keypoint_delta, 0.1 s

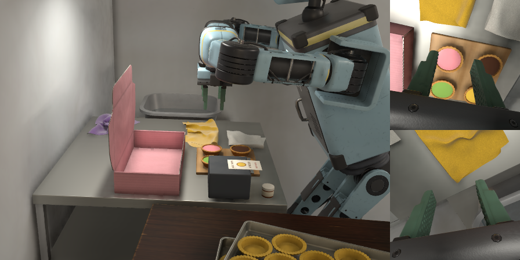R 78 453 1614, -1 100 0, -96 -1 29, 52. L 74 427 1382, 0 100 -1, 100 0 -4, 42. Base. Camera 580, 1 35 94, 100 -3 0

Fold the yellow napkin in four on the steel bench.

R503497508498500508503500491 L502508512505499500496499500 B500500500
